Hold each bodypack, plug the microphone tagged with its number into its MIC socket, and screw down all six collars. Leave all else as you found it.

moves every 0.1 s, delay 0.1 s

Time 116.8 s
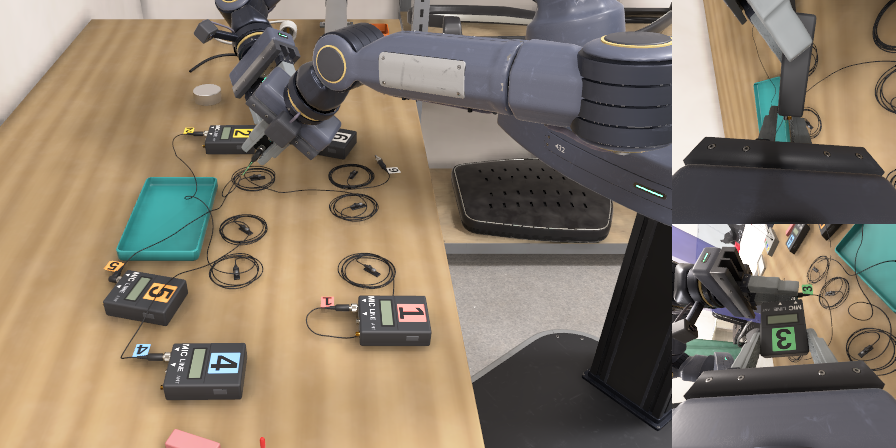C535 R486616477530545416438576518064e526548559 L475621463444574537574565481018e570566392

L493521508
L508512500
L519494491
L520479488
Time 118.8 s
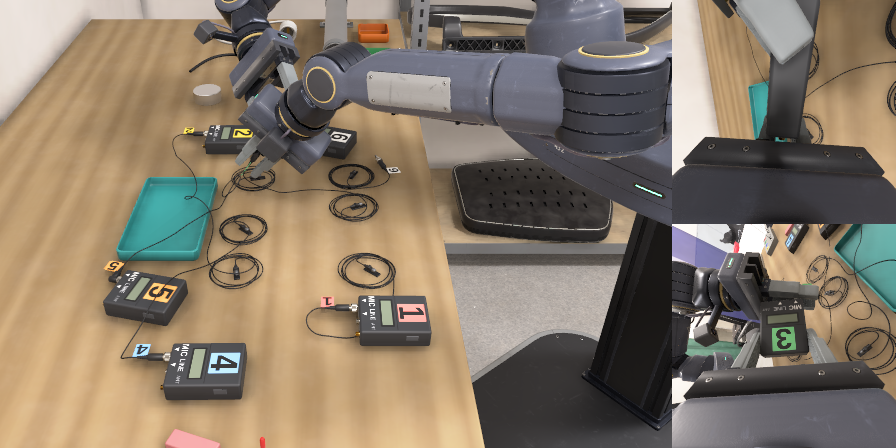C535 R487617477532544416438577517064e526548559 L474627465444574537574565481018e568570397

L514478490
L508479494
L504486497
R501499500
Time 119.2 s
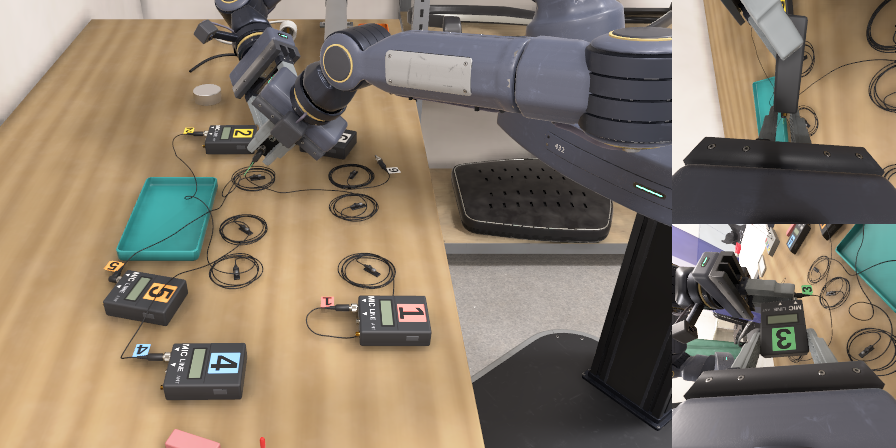C535 R486616477531544416438577517064e526548559 L479619461444574537574565481017e571563390

hold
hold
L499504501498500492500
L497507503497499486483
L499505504498499489500
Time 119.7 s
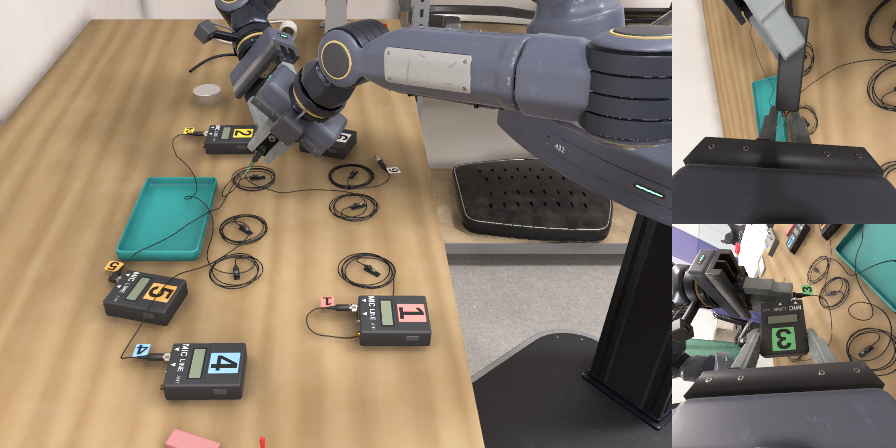C535 R486616477531544416438577517064e526548559 L478620461447577536577561481017e570564392

hold
hold
hold
hold
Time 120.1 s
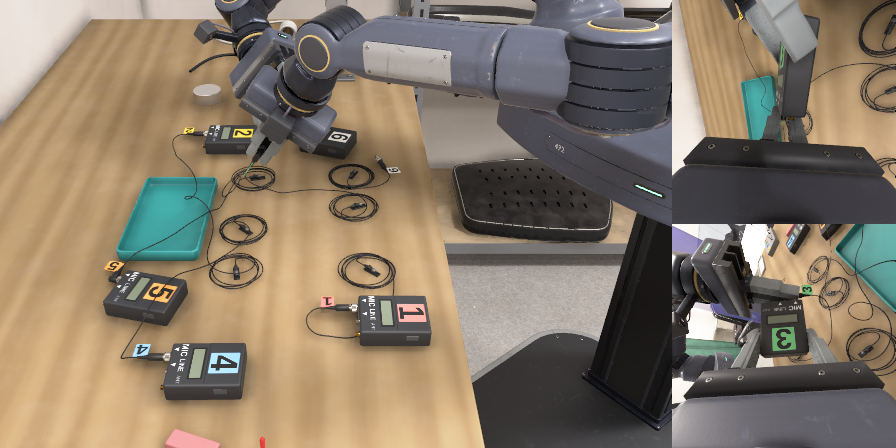C535 R486616477531544416438577517064e526548559 L477621462455582534582553481010e568564397

L501499500500500501500
L500499499502500508500
L500499499504500515500e507506479
L501498498504499518500
